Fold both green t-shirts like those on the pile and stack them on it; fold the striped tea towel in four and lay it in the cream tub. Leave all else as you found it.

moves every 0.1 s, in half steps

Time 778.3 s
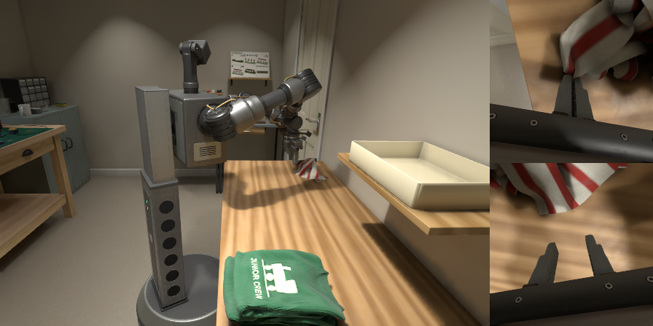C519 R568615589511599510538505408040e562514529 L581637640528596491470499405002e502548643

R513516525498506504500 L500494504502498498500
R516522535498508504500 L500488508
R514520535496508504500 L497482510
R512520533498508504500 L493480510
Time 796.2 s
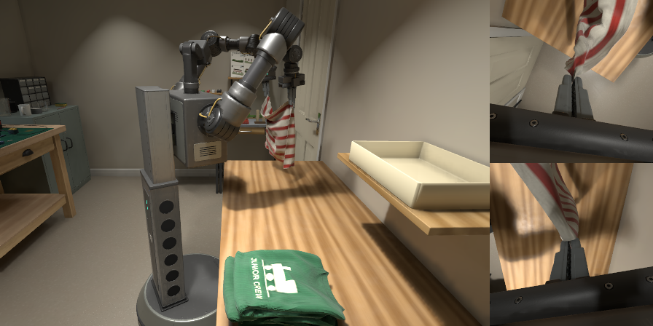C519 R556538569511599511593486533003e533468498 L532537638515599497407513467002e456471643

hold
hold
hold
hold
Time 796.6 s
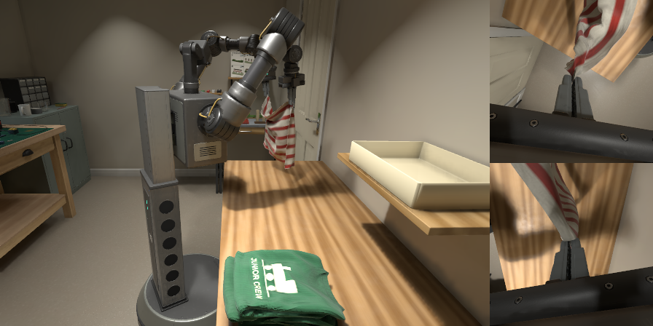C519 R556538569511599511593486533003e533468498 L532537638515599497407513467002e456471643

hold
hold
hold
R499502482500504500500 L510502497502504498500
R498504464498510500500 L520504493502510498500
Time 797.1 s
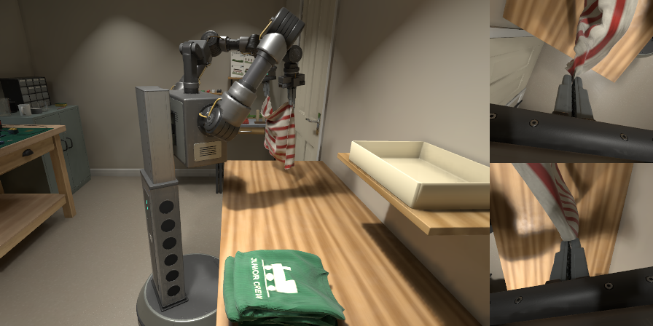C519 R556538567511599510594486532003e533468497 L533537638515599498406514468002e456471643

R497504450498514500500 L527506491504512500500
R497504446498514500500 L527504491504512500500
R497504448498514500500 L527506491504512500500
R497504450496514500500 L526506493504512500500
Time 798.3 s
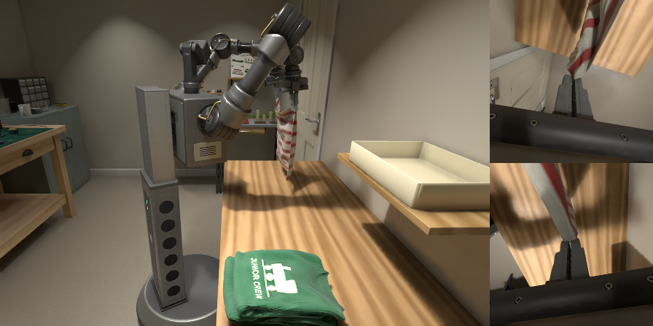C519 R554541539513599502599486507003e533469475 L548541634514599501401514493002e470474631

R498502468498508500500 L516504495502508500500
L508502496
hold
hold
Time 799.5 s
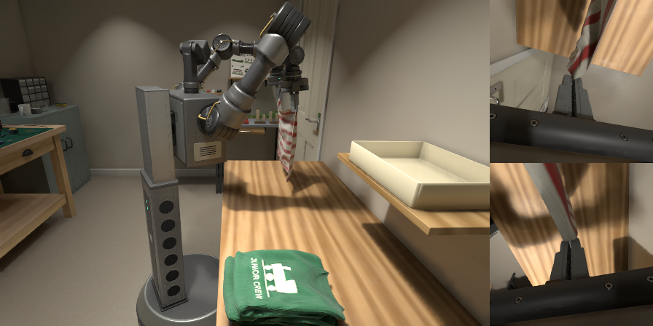C519 R554541536513599501599486505003e532469472 L550541633514599501401514496002e472475630

R500500500
L500500500
hold
R500500500
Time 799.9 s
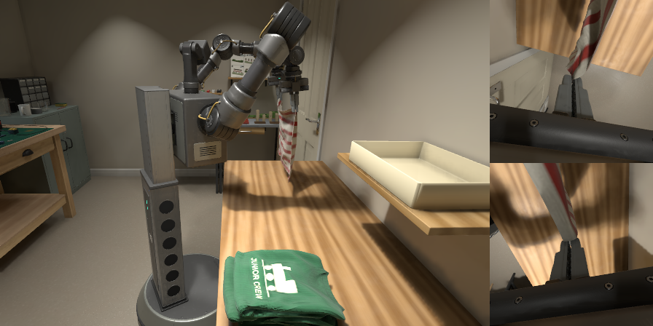C519 R554541536513599501599487505003e532469472 L550541633514599501401514496002e472475630

hold
hold
hold
hold
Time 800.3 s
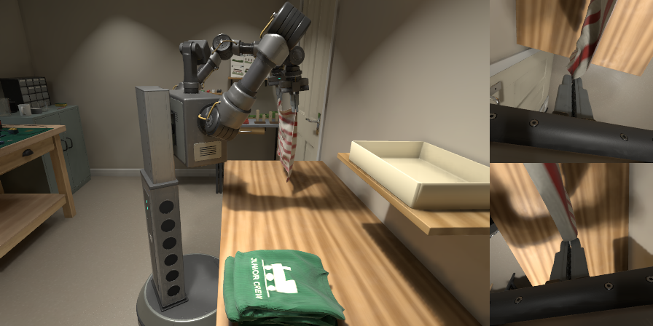C519 R554541536513599501599487505003e532469472 L550541633514599501401514496002e472475630

hold
hold
hold
hold
hold
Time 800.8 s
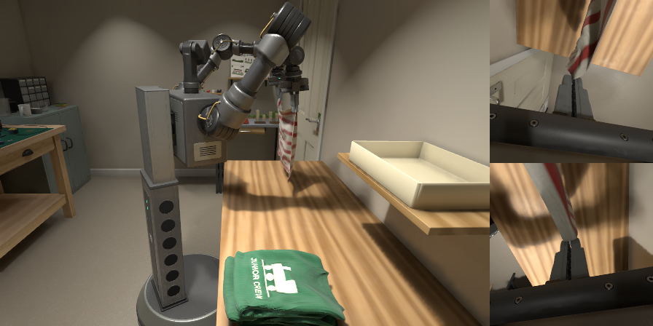C519 R554541536513599501599487505003e532469472 L550541633514599501401514496002e472475630

hold
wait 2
R501500488 L500500498
R499500478
R500498468 L500498496
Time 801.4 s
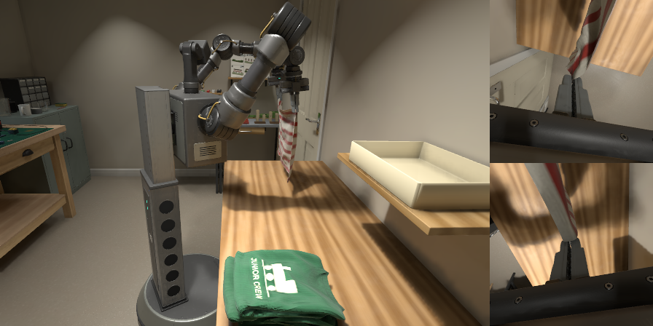C519 R554541534513599501599487505003e532469471 L550541633514599501401514496002e472475630

R500498468 L498498494
R502498468500502498500 L498498494
R502500470 L498500496498500502500
L500500498
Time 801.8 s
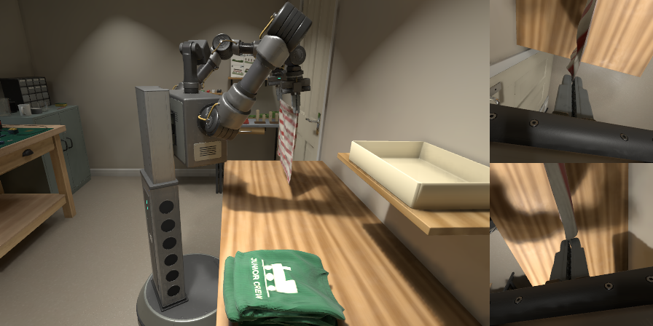C519 R555541528514599501599486504003e532470465 L550541632514599501401514495002e472475629

R500500492
hold
hold
hold
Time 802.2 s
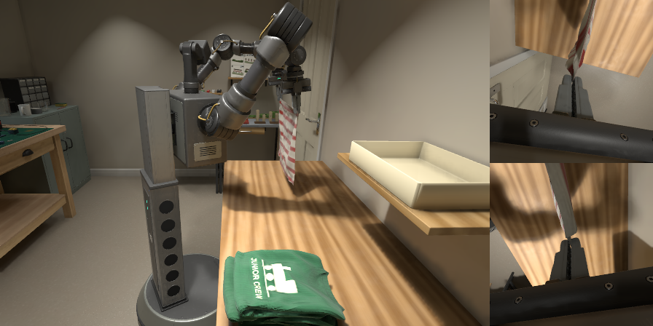C519 R555541527514599501599486504003e532471464 L550541632513599500401513495002e473475629

hold
hold
hold
hold
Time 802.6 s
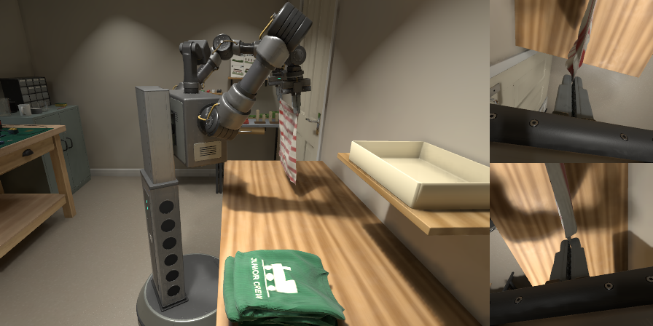C519 R555541527514599501599486504003e532471464 L550541632514599500401514495002e473475629

hold
L498500502 B500500499
R500498502 B500500498
R500498502500498500500 L498500504 B500500496
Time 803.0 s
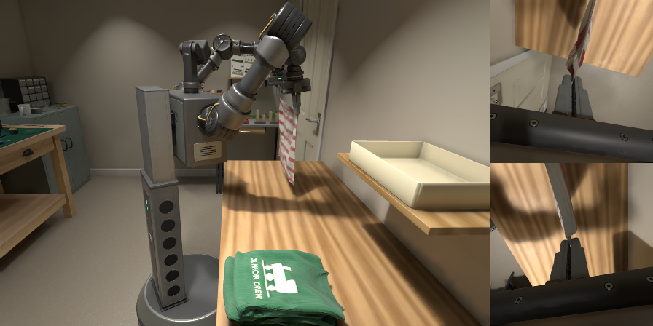C519 R555541527514599501599486504003e531471464 L550541632514599500401514496002e473475629

R500498504 L496498504 B500500494
R500500506 L494498506500498500500 B500500492
R500500508500498500500 L492498508 B500500491
R501500512 L489500511502496500500 B500500490
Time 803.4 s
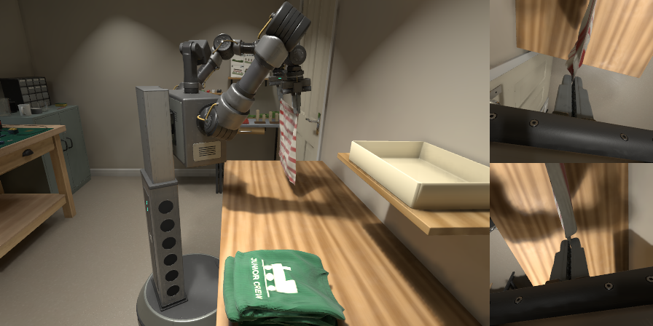C519 R555541526514599501599486503003e530470463 L551541630514599500401514497002e473475629

R501500516500496500500 L487500515 B500500488
R501500520500496500500 L485500519500496500500 B500500486
R501500520500494500500 L485500521500496500500 B500500484
R503500522500494500500 L483500523500494500500 B500500483
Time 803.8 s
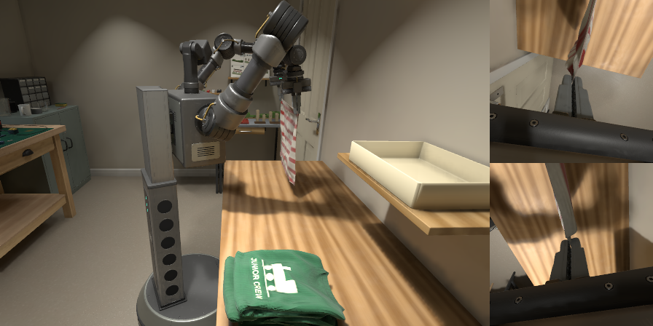C519 R554541525514599500599486502003e528470462 L552541630514599500401514498002e475474630

R503500526500494500500 L479500525500494500500 B500500482
R502498528500494500500 L476498529500492500500 B500500481
R502498532500492500500 L474500533500492500500 B500500480
R502500534500492500500e500492530 L474500535500492500500 B500500478
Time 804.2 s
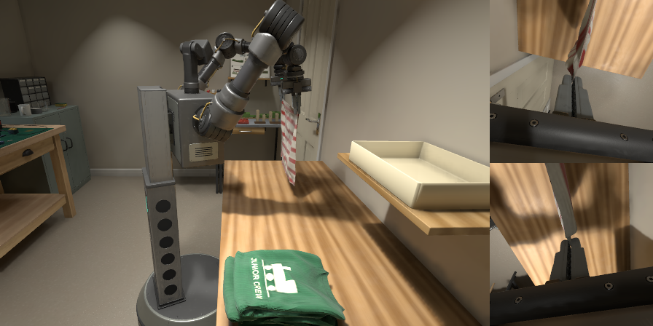C519 R554541523514599500599486501003e525469462 L553541628514599500401514499002e476473632

R504500536500492500500 L472500536500492500500 B500500477
R504500538500492500500 L470498536500492500500 B500500477
R504500540500490500500 L468498538500490500500 B500500476
R504500542500490500500 L468500542500490500500 B500500475
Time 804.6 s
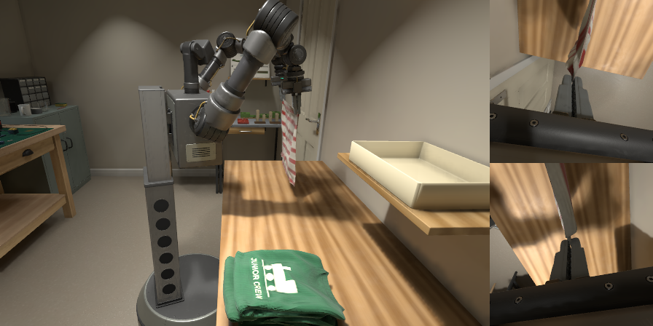C519 R554541522514599500599486500003e521468463 L554541627514599500401514500002e477472635

R504500544500490500500 L465500544500490500500 B500500474
R506498544500490500500 L465500544500490500500 B500500474
R506500544500488500500 L465498544500488500500 B500500474
R505500546500488498500 L463500546500488500500 B500500474
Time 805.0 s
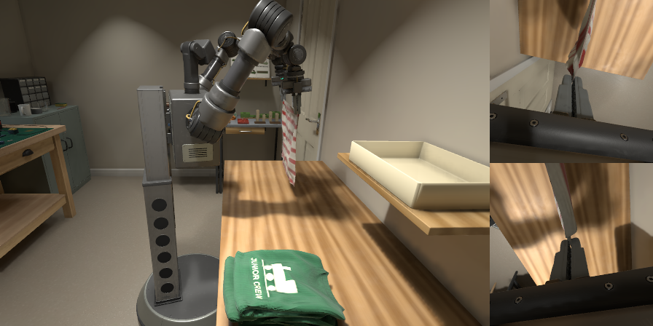C519 R554541522514599500599486500003e517467464 L554541627514599500401514500002e479471639

R503500546502488498500 L463500546500488502500 B500500474
R503498548502488500500 L463500546502490500500 B500500474
R503500548500488500500 L463498546502490500500 B500500474
R505500546500490500500 L463500546500490500500 B500500475
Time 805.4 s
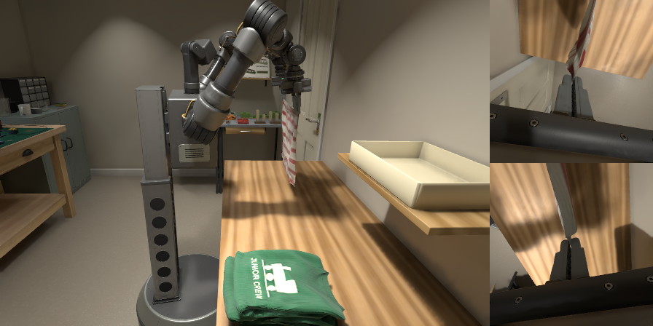C519 R554541522514599500599486500003e514467465 L554541626514599500401514500002e481471642

R505500546500490500500 L463500546500488500500 B500500476
R505500546500490500500 L463500548500488500500 B500500476
R505500546500488500500 L465500546500488500500 B500500476
R504500544500490500500 L468498542500490502500 B500500477
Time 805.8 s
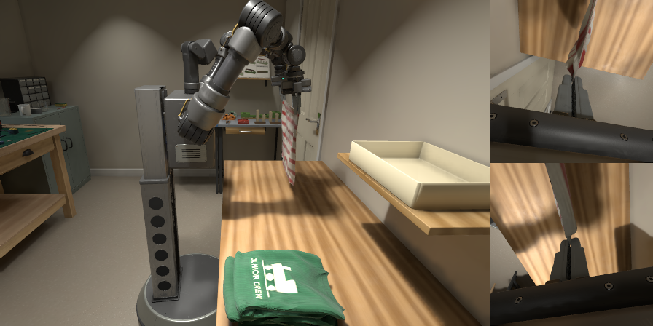C519 R554541522514599500599486500003e511467467 L554541627514599500401514499002e481471646

R504498542500490500500e500498536 L468500540500490502500 B500500478
R504500540500490500500e500498536 L468498540502490500500 B500500479
R504500538500490500500 L468500540500490500500 B500500481
R504500540500490500500 L468500538500492500500 B500500482
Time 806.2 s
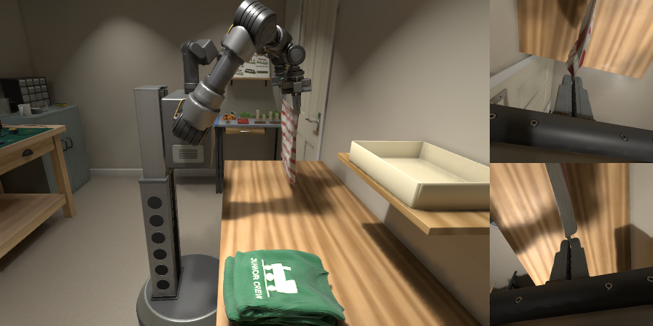C519 R554541523514599500599486501003e507467469 L553541628514599500401514499002e482471649

R504500538500492498500 L470500536500492500500 B500500483
R504500534502492498500 L474500533500492500500 B500500484
R504500530502492500500 L476498531500492500500 B500500486
R503500526500492500500 L476500527500492500500 B500500488
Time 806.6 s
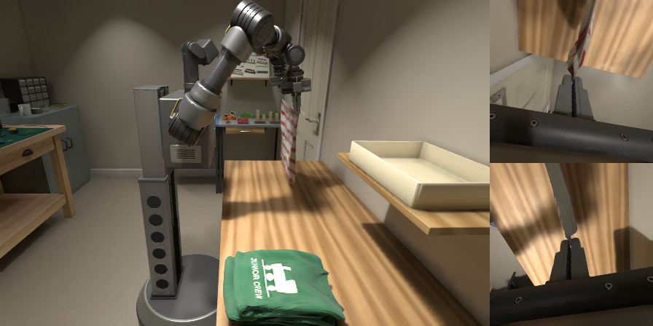C519 R554541524514599501599486502003e505468471 L553541629514599500401514498002e483472652

R503498526500494500500 L478500527502494500500 B500500489
R501498524500496500500 L481500525500496500500 B500500491
R501500522500496500500 L485500521500496500500 B500500492
R501500518500496500500 L487498517500496500500 B500500494
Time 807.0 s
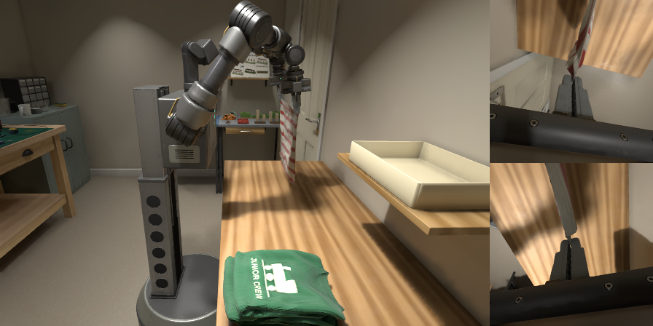C519 R554541525514599500599486502003e504468473 L551541630514599500401514497002e482473654

R501500514500496500500 L489500513500496500500
R501500510 L489498511 B500500498
R501500510500498500500 L491500510500498500500
L494500508
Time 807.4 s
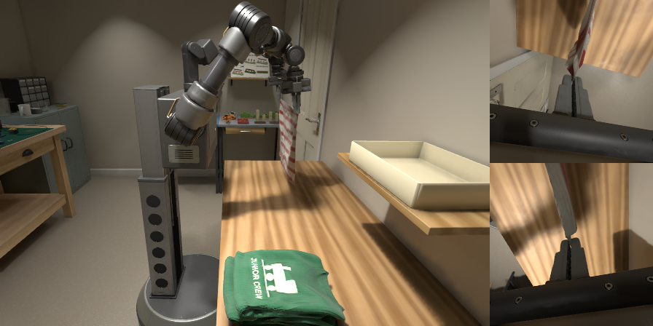C519 R555541527514599501599486504003e504468475 L550541632514599500401514496002e481473655

R500500504500498500500 L496500506502498500500
R500500502
R500500500
hold
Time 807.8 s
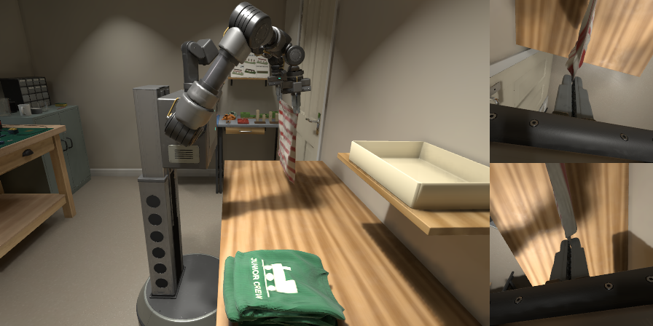C519 R555541527514599501599486505003e504468476 L550541632514599501401514495002e481473655

R500500500
R500500500
hold
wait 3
R520502501500500498500 L520502501500500498500e518508501
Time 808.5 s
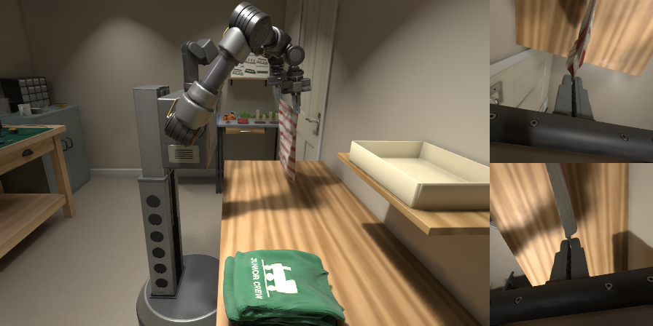C519 R555541527514599501599486505003e504468476 L550541632514599501401514495002e481473655

R542506502500500496500 L540506502500500496500e536516502
R558510505500500494500 L554510501500500494500e544518498
R560512505500500494500 L558514501500500494500e539514492
R558510503500498494500 L556512503500500494500
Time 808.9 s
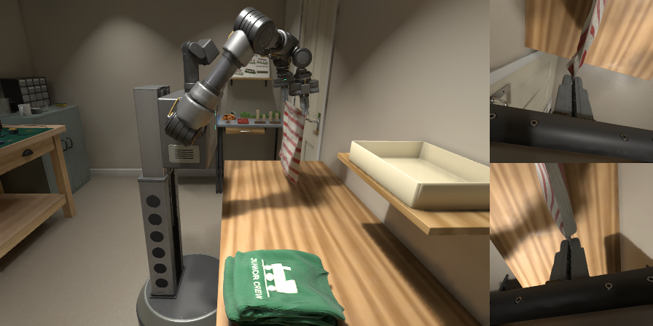C519 R565543528517599501598483505003e507471479 L560543633517599501402517495002e487476655

R554510503500498494500 L554510503500500494500e539516492
R554510503500500494500 L552510501500500494500e542522498
R556514503500500494500 L554514501500500494500
R556516503500500494500 L556516503500500492500
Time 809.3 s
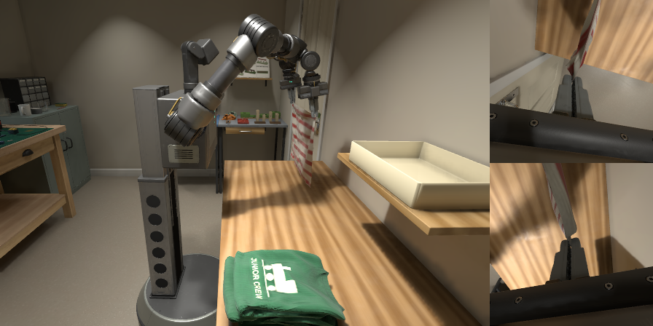C519 R575545529520598501598480505003e511475484 L570545633520598501402521495002e495479653

R556516503500500492500 L556516503500500492500
R554516501500500492500 L552516503500500492500
R552516501500500492500 L552516503500500492500
R554520503500500492500 L554518503500500492500
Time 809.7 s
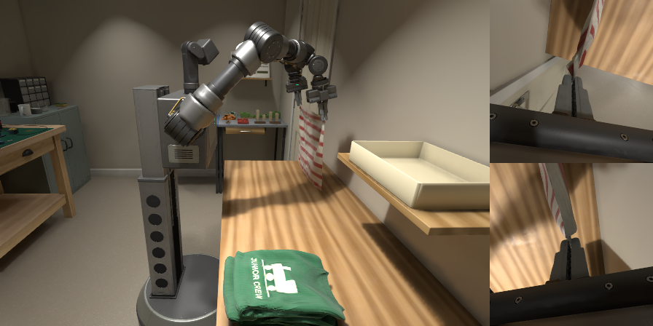C519 R585548529525597501597475505003e515479488 L580548634525597501403525495002e501482651

R552520505500500492500 L552520503500500494500e536528496
R534514502 L536514502500500496500e528524500
hold
R500498500 L500498500
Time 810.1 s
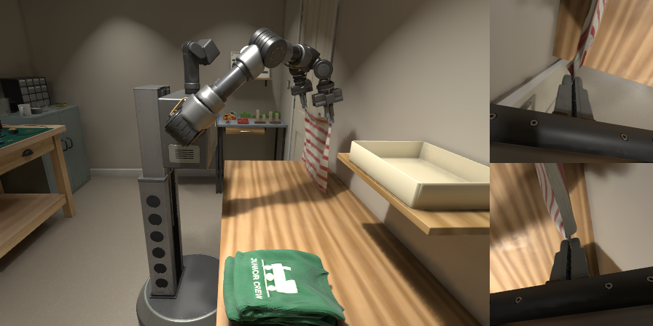C519 R592551530527596501596473505003e518483490 L586551634527596501404527495002e507486650

hold
hold
hold
L502502500
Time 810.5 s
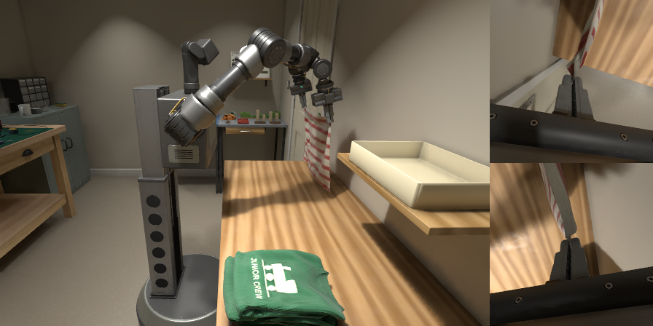C519 R591551530527596502596472505003e518483491 L586551634527596501404527495002e507486651

R504502500 L502502500
hold
hold
hold
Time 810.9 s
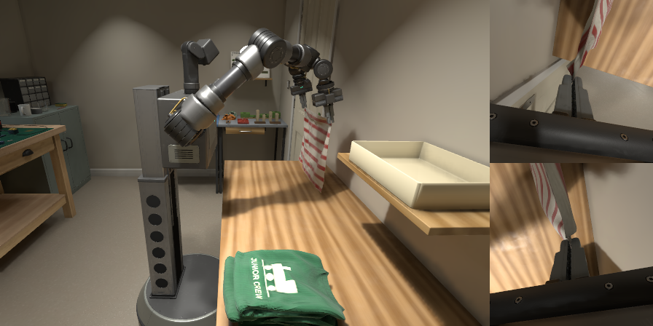C519 R592551530527596502596472505003e518483491 L586551634527596501404527495002e507486650

hold
hold
hold
L500498500
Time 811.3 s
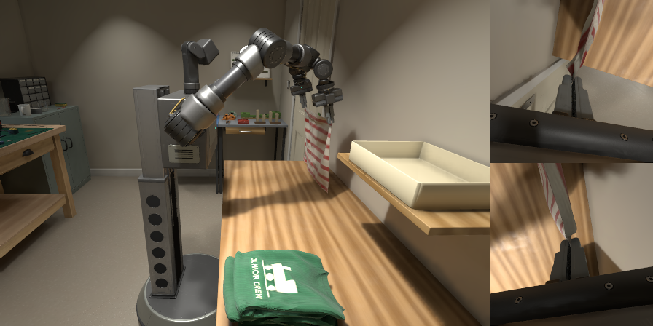C519 R592551530527596502596472505003e518483491 L586551634527596501404527495002e507486650

hold
hold
L500500500
hold
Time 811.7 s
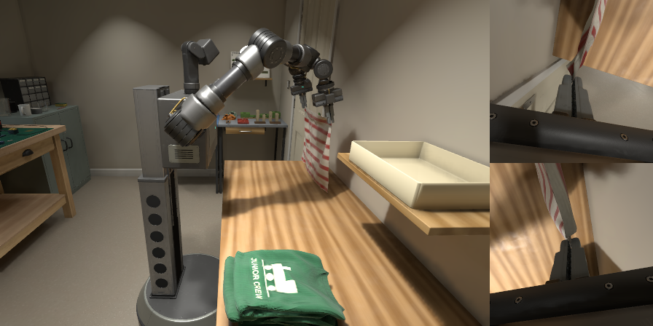C519 R592551530527596502596472505003e518483491 L586551634527596501404527495002e507486650

hold
hold
hold
hold
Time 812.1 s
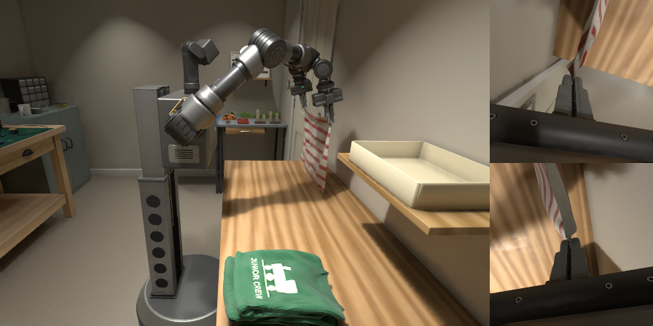C519 R592551530527596502596472505003e518483491 L586551634527596501404527495002e507486650

hold
hold
hold
hold
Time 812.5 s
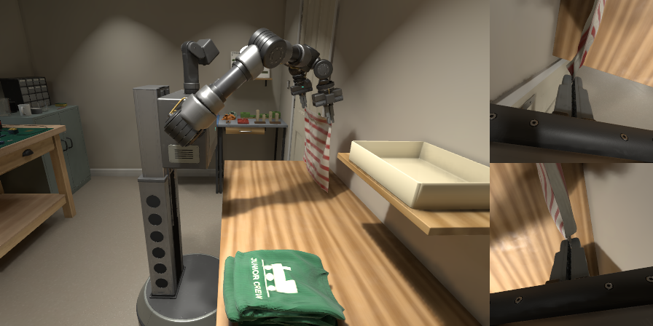C519 R592551530527596502596472505003e518483491 L586551634527596501404527495002e507486650

hold
hold
hold
hold
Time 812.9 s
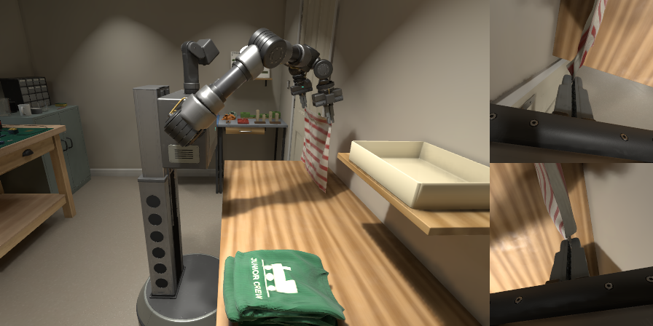C519 R592551530527596502596472505003e518483491 L586551634527596501404527495002e507486650

hold
hold
hold
hold
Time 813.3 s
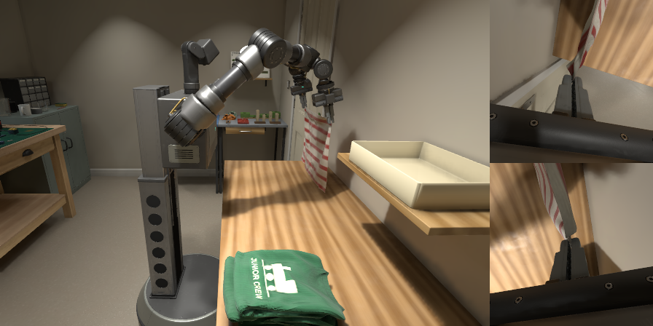C519 R592551530527596502596472505003e518483491 L586551634527596501404527495002e507486650

hold
hold
hold
hold
hold
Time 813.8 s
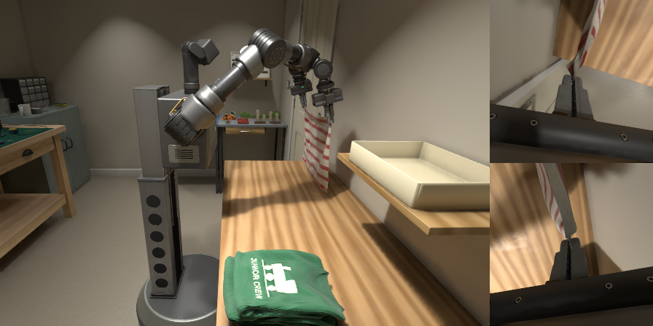C519 R592551530527596502596472505003e518483491 L586551634527596501404527495002e507486650

R486512499 L486510499500500498500
R472522498500500498500 L472522498
R460530496 L462530498500500496500
R458528498500500496500 L460532498
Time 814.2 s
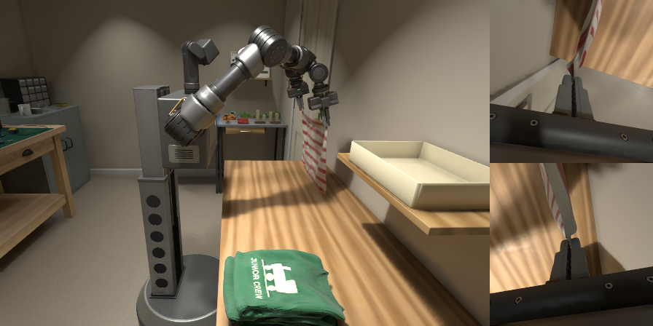C519 R587555530528596501596471505003e518482487 L581555634529596502404529495002e504487655

R458530496 L460530496
R460530498500500500500 L460530496500500502500
R460532496500500504500 L460530498
R458530498 L458530498500500504500
